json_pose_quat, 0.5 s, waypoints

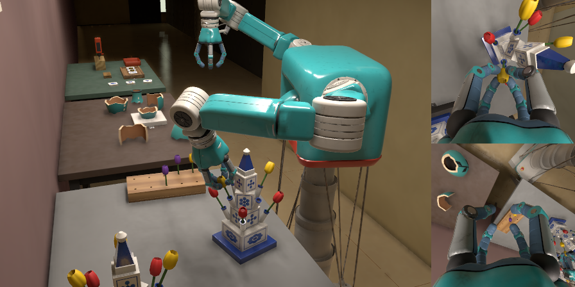R 381 -168 371, 0 -1 -100, -2 100 -1, 39, tips 0 -26 123, 26 0 123, 0 27 123, -26 0 123. L 359 403 220, -30 -25 -92, -44 -82 37, 16, tips 0 15 123, 15 0 123, 0 -15 123, -15 0 123. Base. Camera 386 1239 679, -2 -92 -40, -100 2 0
{"right": {"position": [0.381, -0.168, 0.371], "rotation": [0.000, 0.012, -1.000, 0.003], "gripper": 0.039, "thumb": [0.000, -0.026, 0.123], "index": [0.026, 0.000, 0.123], "middle": [0.000, 0.027, 0.123], "ring": [-0.026, 0.000, 0.123]}, "left": {"position": [0.359, 0.403, 0.220], "rotation": [0.163, 0.947, -0.251, -0.118], "gripper": 0.016, "thumb": [0.000, 0.015, 0.123], "index": [0.015, 0.000, 0.123], "middle": [0.000, -0.015, 0.123], "ring": [-0.015, 0.000, 0.123]}, "base": [0.000, 0.000, 0.000]}

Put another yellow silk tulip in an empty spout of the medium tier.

{"left": {"position": [0.358, 0.403, 0.219], "gripper": 0.017, "thumb": [0.000, 0.016, 0.123], "index": [0.016, 0.000, 0.123], "middle": [0.000, -0.016, 0.123], "ring": [-0.016, 0.000, 0.123]}}
